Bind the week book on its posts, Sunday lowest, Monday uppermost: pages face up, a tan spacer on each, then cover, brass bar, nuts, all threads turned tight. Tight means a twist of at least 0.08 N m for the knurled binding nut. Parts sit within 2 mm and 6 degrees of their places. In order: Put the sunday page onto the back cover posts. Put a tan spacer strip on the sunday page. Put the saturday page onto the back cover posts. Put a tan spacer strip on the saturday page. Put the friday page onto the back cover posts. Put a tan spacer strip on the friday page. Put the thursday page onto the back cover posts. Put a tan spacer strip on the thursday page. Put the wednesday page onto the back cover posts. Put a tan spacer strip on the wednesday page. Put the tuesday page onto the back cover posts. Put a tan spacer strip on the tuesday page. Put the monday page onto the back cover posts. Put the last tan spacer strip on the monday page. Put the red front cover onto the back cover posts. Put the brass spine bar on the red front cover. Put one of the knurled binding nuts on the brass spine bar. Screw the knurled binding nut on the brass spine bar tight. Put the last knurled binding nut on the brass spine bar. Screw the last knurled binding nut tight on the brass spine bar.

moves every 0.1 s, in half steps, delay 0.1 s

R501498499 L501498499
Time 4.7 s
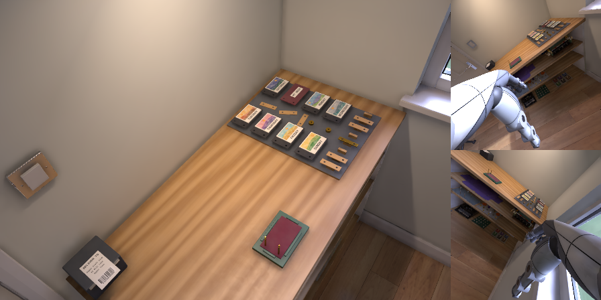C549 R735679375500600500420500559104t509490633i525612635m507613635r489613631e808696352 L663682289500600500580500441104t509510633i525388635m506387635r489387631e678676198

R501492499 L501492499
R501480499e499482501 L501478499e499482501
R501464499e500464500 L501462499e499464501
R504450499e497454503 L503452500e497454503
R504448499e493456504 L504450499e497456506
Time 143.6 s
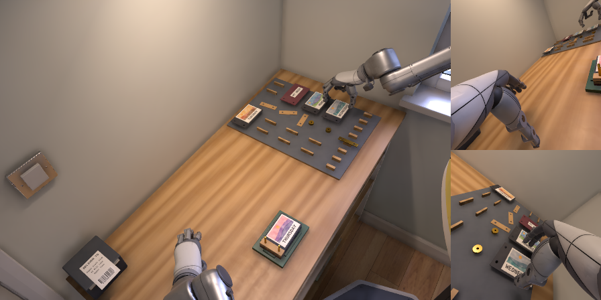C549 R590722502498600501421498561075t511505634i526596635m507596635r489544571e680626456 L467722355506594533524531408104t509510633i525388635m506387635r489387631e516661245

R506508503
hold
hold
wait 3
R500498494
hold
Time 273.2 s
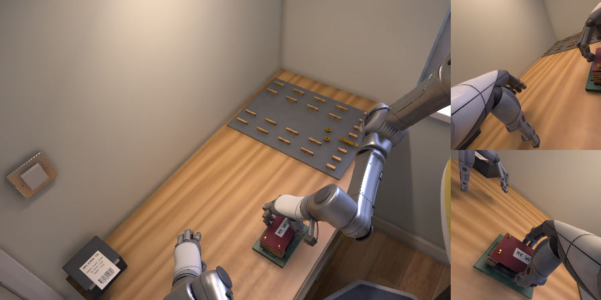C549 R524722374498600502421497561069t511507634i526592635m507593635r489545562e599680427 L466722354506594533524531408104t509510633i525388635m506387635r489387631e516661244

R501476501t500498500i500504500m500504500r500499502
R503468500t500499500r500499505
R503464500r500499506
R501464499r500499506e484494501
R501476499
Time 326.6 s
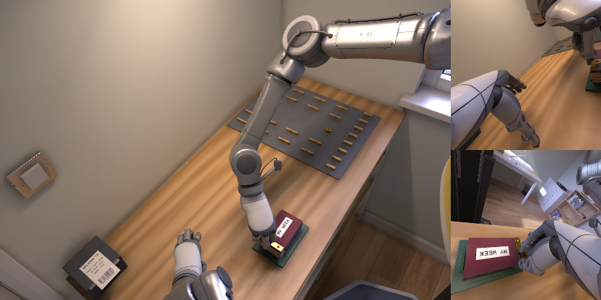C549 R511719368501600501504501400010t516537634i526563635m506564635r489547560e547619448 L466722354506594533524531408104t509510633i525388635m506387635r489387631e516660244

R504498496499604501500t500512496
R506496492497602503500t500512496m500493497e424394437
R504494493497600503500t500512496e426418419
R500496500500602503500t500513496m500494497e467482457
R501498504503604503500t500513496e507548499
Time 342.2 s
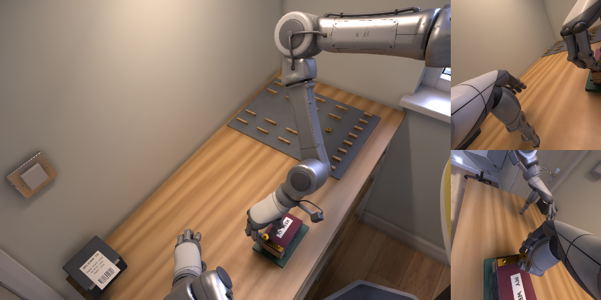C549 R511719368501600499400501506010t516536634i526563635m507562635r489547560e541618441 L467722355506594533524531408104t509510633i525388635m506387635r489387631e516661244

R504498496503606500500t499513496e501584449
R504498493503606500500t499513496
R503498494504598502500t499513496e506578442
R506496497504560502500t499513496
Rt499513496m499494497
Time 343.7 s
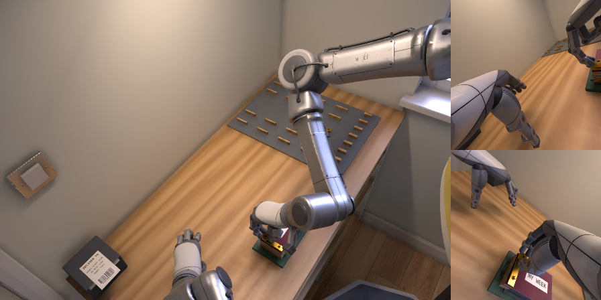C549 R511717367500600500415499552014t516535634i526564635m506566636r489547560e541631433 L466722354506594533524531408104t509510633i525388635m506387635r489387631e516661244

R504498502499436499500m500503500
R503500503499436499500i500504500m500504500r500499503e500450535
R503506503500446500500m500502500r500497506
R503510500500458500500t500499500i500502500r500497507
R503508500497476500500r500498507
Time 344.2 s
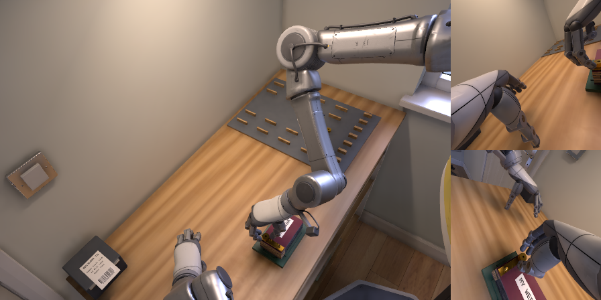C549 R511719367500600501400500500021t516532634i526569635m506570636r489544567e541621440 L466722354506594533524531408104t509510633i525388635m506387635r489387631e516661244

hold
Ri500501501r500500503
hold
Rt500501500i500499500m500498499r500500501
Rt501504501i500495500m500494500
R501498501500502500500i500494500
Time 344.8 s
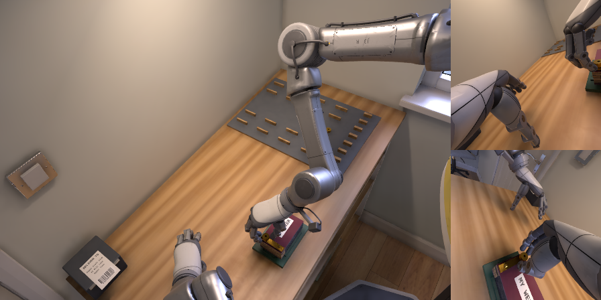C549 R512719367500600500400500499019t516533634i526568636m506568635r489543571e542620441 L466722354506594533524531408104t509510633i525388635m506387635r489387631e516661244

Rt501504500i500495500m500495500
Rt500502499i500499499m500499499
R503500500500502500500t501511496i499495498m500495497r500500499
Rt502518494i498492497m500492496r500500497
R503498500500504500500t502524491i498489496m500490495
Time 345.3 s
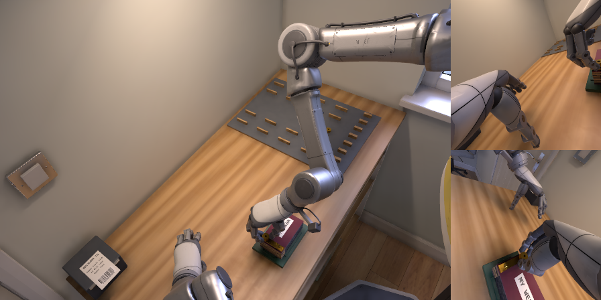C549 R512719367500600500400500501011t516537634i526564635m507563634r489543570e542621441 L466722354506594533524531408104t509510633i525388635m506387635r489387631e516661244

R503498500500510500500t502526490i497487495m499489495r500500497e495500491
R501498499500532500500t502525490m499489495r500500497e494518479
R501498499500556500500t502525490r500500497
R503498497500570500500t502527489i497485495m500489495r500500497e501554466
R503498497503572500500t503529487i497484494m500487494r500501497
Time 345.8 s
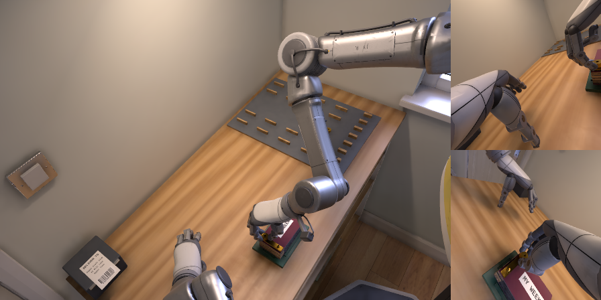C549 R511719367500600499410501543009t517538634i525563635m506564635r489544564e542628436 L466722354506594533524531408104t509510633i525388635m506387635r489387631e516661244

R503498500503572500500t502527488i498486494r500501497e503554459
R503498500501568501500t502525489i498488495m500487493r500501497
R503498500501542501500t501523491i498489496m499487494r500501498
R504498499501516499500t501522491i497491497m499487494
R504498502t501521492r500502499
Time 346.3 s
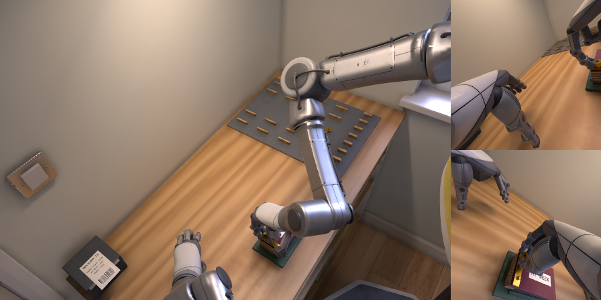C549 R511719367500600500433500574009t517539633i526563635m506565635r489545561e543639429 L466722354506594533524531408104t509510633i525388635m506387635r489387631e516661244

Rt501520492m500487494
Rt500515495i498492497m500491496
R503498500500494500500t500505499i500497499m500497499r500499500
R503496500499488501500t500500499i501500500m500501500r500499501
R504490502499476501500t500500499i500501500e494474514
R504486502500464500500m500501500e490460521
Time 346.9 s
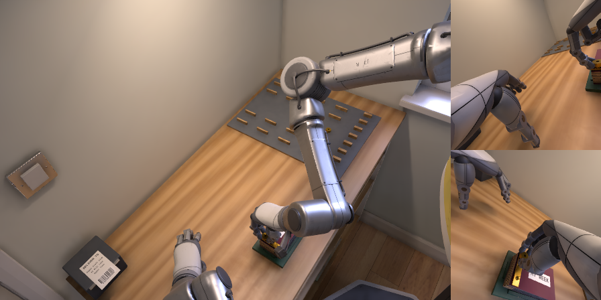C549 R511719367500600500428500569012t516537634i527564635m506566635r489546561e542636431 L466722354506594533524531408104t509510633i525388635m506387635r489387631e516661244

R501488501500448500500t500499500i499501500e491450528
R501496501500436500500t500497500i500502499m499503499e495446535
R503506503500442500500t499496501i500504500m499504500
R503512503497456500500t499496501i500504500m500503500r500498504
R503508500497476500500r500499506
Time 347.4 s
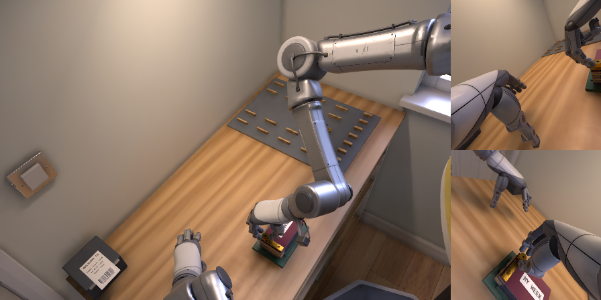C549 R512718367500600501404500527019t516534634i526568635m506570635r489546561e541625438 L466722354506594533524531408104t509510633i525388635m506387635r489387631e516661244

Rm501500500r500499506
R503498500t500499500i500501500r500499505
R501498501500500500500r500499504
hold
Rt500501500i500499500m500499500r500500502
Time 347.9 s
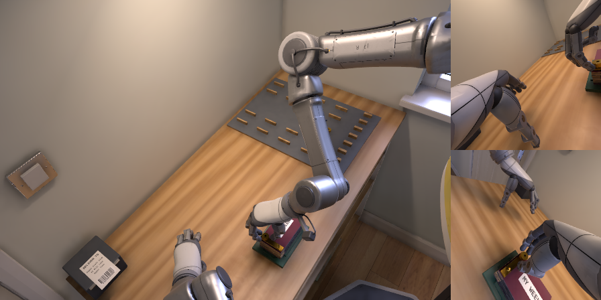C549 R512719367500600500402500520022t515531634i526570635m507570635r489543570e542625439 L466722354506594533524531408104t509510633i525388635m506387635r489387631e516661244

Rt501504500i500496500m500495500
R501500504
Rt501504500i500495500m500495500
R501498501500502500500t501504500i500495500m500495500
Rt500499500i499500500m501500500e496496496
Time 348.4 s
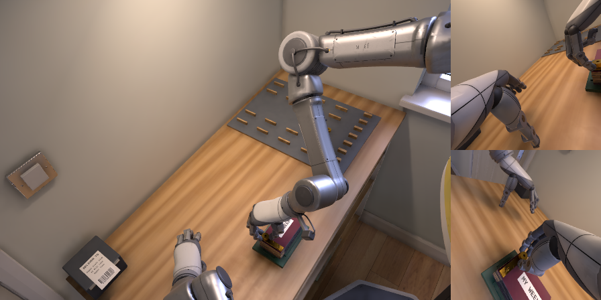C549 R511719368500600500402500521013t516535634i526565636m507564635r489543572e542625439 L466722354506594533524531408104t509510633i525388635m506387635r489387631e516661244

R503498500500502500500t501512496i498495498m500496497r500500498
R503498500500504500500t502524491i498490496m499491495r500500497
R503498500500506500500t503529488i498486495m499488494r500500497
R501498499499506501500t502525490i498487495m499490495r500500497
R501498499499512501500t502522491m500493497r500500497
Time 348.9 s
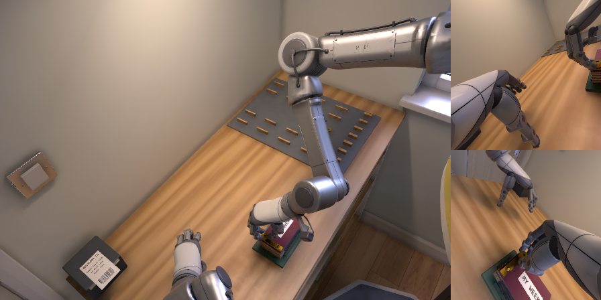C549 R511719368500600500403500526008t517538633i526565635m506561633r489543567e542626438 L466722354506594533524531408104t509510633i525388635m506387635r489387631e516661244

R500498500500536500500t501521491i497488495r500500497e498524480
R500498500500560500500t501520492m500494498r500500497
R501498499503572500500t501521492r500501497e503554459
R501498499503570500500t502525490i497488495m500492496r500501497
R501498499501544501500t502528488i497486494m500491495r500501497
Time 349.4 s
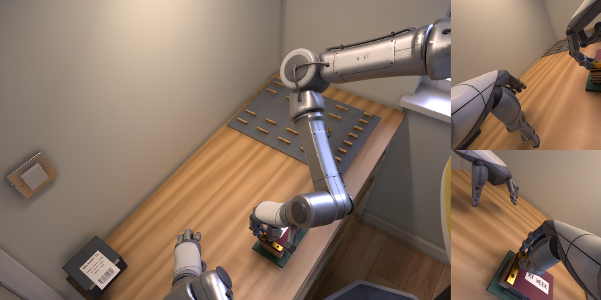C549 R511719368500600500427500569008t517538633i526565635m506560633r489544563e543637431 L466722354506594533524531408104t509510633i525388635m506387635r489387631e516661244

Rt502528488i497485494m500493496r500501498
R501498501500504500500t502527488m499492496
Rt502527488r500502499
Rt502527488
Rt501520492i498488496m500494497
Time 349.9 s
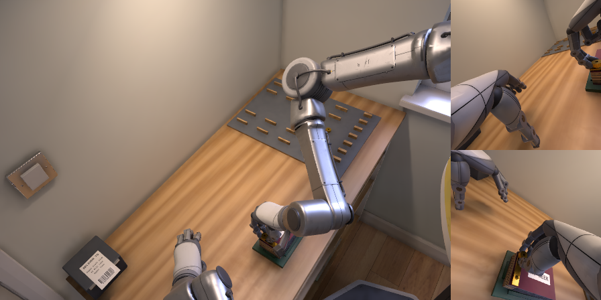C549 R511719368500600500433500574008t517539633i526565635m506560633r489547560e544639430 L466722354506594533524531408104t509510633i525388635m506387635r489387631e516661244

R501498501501494501500t500507498i499496499m500498499r500499500
R501496501500486500500t500499500i500501500m501500500r500499501e491482505
R500490500500476500500m500501500
R503486500500466500500i500501500
R503488500500456500500t500501500i500501500m500501500e492458527
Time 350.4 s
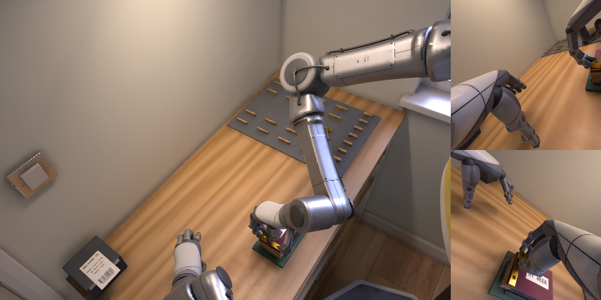C549 R511718368500600500421500561012t516535634i526566635m506562634r489546561e542634432 L466722354506594533524531408104t509510633i525388635m506387635r489387631e516661244

R503496503500450500500t500499500i500503500m500503500e495454530
R503506503499452499500t500497500
R503512503499460499500i500501500
R503510500499476501500m500502500r500499500
R503502500t500499500m500503501r500498505
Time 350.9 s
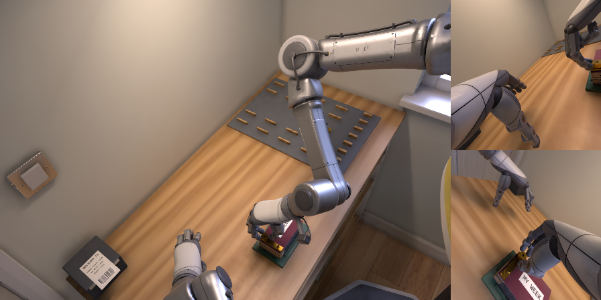C549 R511719368499600500404499527018t516533634i526569635m506566634r489545562e542627438 L466722354506594533524531408104t509510633i525388635m506387635r489387631e516661244

Rt500498500i500501500m500504501r500499506
R503498500499500499500r500499506
Rt500499501m500502501r500499505
Rt500499501
Rt500500501m500499500r500500503
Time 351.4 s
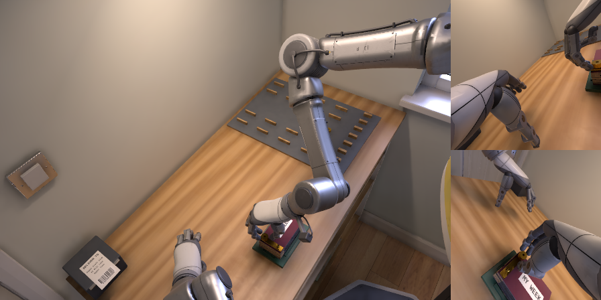C549 R511719368500600500404500527022t515531634i526570635m506570635r489543570e542626438 L466722354506594533524531408104t509510633i525388635m506387635r489387631e516661244

R501498499t501504500i499496500m500495500
R500500497t501506500
R500500497500502500500t501506500m500495500e493496493
Rt501505500i500496500m500496500
R501498499500502500500t500502499i500501500m501500500
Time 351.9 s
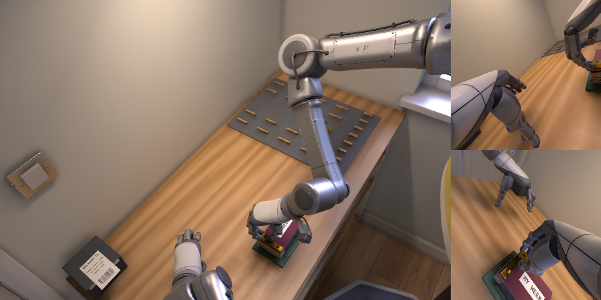C549 R511719368500600500404500528013t516535635i525566635m506563635r489543572e541626438 L466722354506594533524531408104t509510633i525388635m506387635r489387631e516661244

Rt501514495i499495498m500495497r500500498
R501498499500504500500t502523492i498491497m500492496r500500497
R501498499501510501500t503529488i498487495m499489494r500500497
R501498499500532503500t504532486i498484494m499489495r500500497
R500498497499556501500t503530487m499492497r500500497e504544472
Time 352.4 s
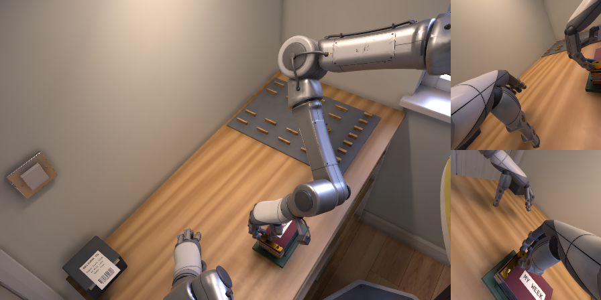C549 R511719368500600500410500543003t517540633i527567635m506552630r489544567e542629436 L466722354506594533524531408104t509510633i525388635m506387635r489387631e516661244

R500498497500568500500t502525489m500497499r500500497
R499500496501566501500t501518493i496485495m500502501r500500497e504550460
R501500499501542501500t499506498i498494498m500502501r500501497
R501500499500516500500t499505499i499495499m500502502r500501497
R503500500t498488505i501504502m501509505r500500507
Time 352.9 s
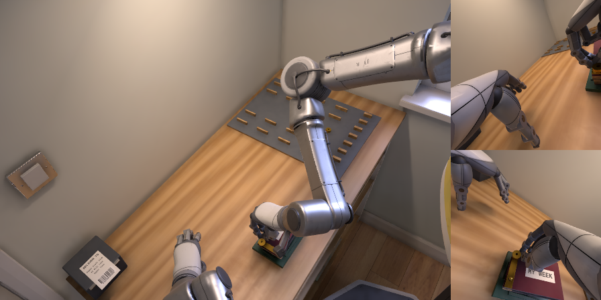C549 R511719367500600500432500574000t519552630i525562634m506553630r489544563e543638429 L466722354506594533524531408104t509510633i525388635m506387635r489387631e516661244

Ri501500501
Rt498488504i500499501m501510505
Rt498489503m501509505
Rt498488503m501510505
Rt497486504m501511506
Rt497485504m501512506
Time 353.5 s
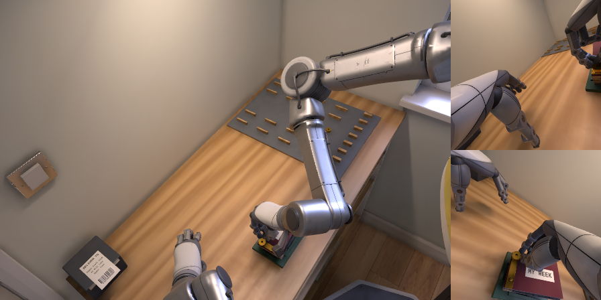C549 R511719367500600500433500574000t518548632i526562636m506556632r489544571e543638429 L466722354506594533524531408104t509510633i525388635m506387635r489387631e516661244

Rt497484504m501513506
Rt498491502m501511505
hold
Rt500500499i500498499m500497499
Rt500502499m499493497
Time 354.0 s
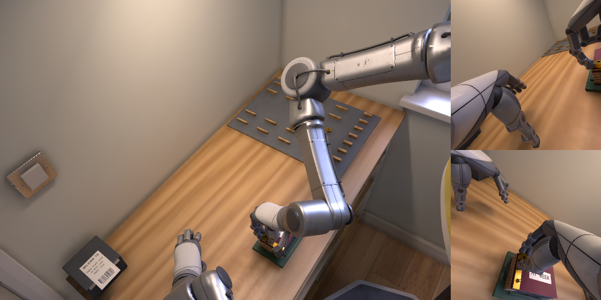C549 R511719367500600500432501574018t515532636i526562636m508569639r489544571e543638429 L466722354506594533524531408104t509510633i525388635m506387635r489387631e516661244

Rt500501499i500502500m499496497
Rt500499499i500506500m500501498
R501496501t499495499i500510500m500506498
Rt499491498i500510500m500510499
R501492501t499494499i500507500
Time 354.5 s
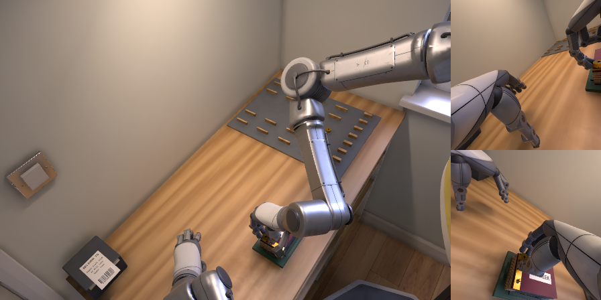C549 R511719367500600500432500574024t515529635i526570635m507569635r489544571e543638429 L466722354506594533524531408104t509510633i525388635m506387635r489387631e516661244

R504486502t500498500
R504480507t500501501
R507476516t500502500
R510478534500498500500
R517488561501494501500t500501500e520470556
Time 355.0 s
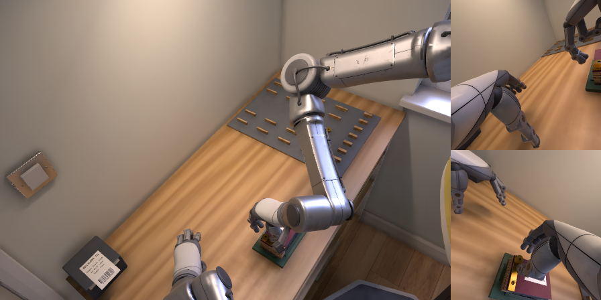C549 R511714370500600500432500574032t515526634i526574635m507575635r489544571e544635434 L466722354506594533524531408104t509510633i525388635m506387635r489387631e516661244

R522498584500492500500e530460573
R524502598500490500500e544460582
R525504603500490500500e553460582
R528504603500490500500e559458579
R528504600500490500500e563456575
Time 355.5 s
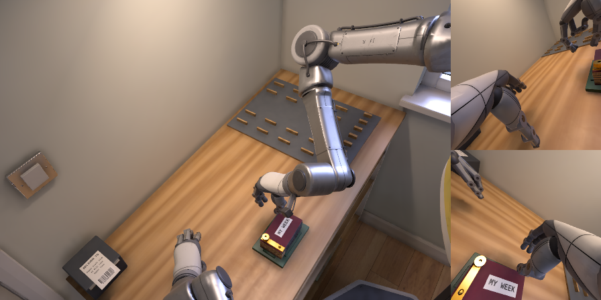C549 R517714394500600500426500568032t515527634i526574635m507575635r489544571e556625455 L466722354506594533524531408104t509510633i525388635m506387635r489387631e516661244

R531504600500490500500e567458568
R534506600500490500500e572458564
R540506597500490500500e575458559
R543504595500492500500e576458552
R548504592500492500500e582462546
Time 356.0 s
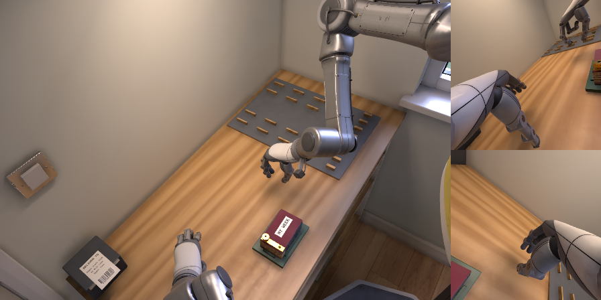C549 R526716421500600500420500560032t515527634i526574635m507575635r489544571e576613472 L466722354506594533524531408104t509510633i525388635m506387635r489387631e516661244

R553504588500490500500e598474542
R558506585500490500500e601476537
R563504584500490500500e594468530
R567504580500490500500e584464522
R569504575499490501500e583468515
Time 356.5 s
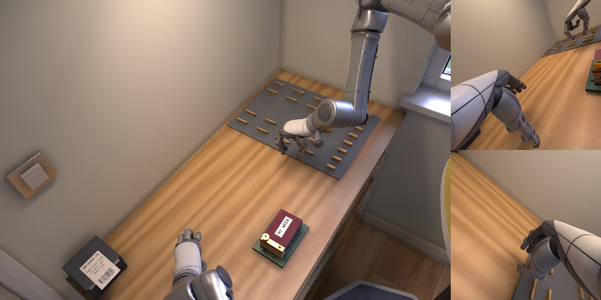C549 R543718447500600500414500552032t515527634i526574635m507575635r489544571e602604482 L467722355506594533524531408104t509510633i525388635m506387635r489387631e516661244

R573506571499490501500e579468511
R579504569500490500500e571470505
R580504567500490500500e568470502
R577504567500492500500
R575504564500492500500
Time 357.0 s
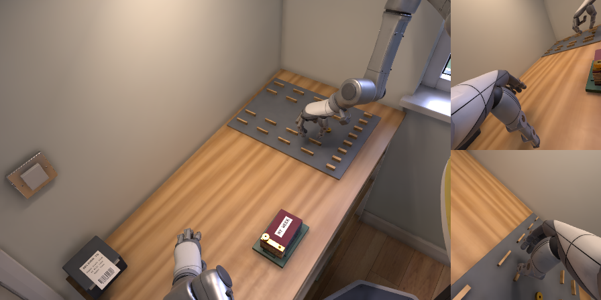C549 R562720464500600500410500544032t515527634i526574635m507575635r489544571e623596483 L467722355506594533524531408104t509510633i525388635m506387635r489387631e516661244

R569504559500492500500
R555506547500492500500
R539510532
R522514518
R511514506
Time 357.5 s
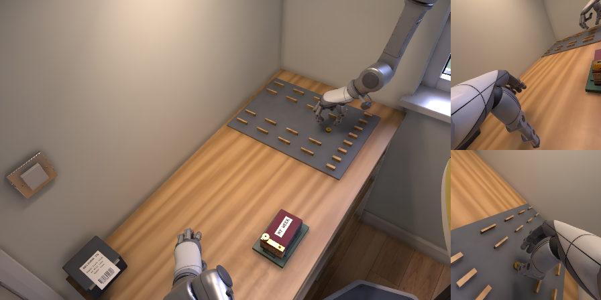C549 R577722478500600500408500539032t515527634i526574635m507575635r489544571e632594482 L467722355506594533524531408104t509510633i525388635m506387635r489387631e516661244

hold
hold
hold
hold
hold
R500498497
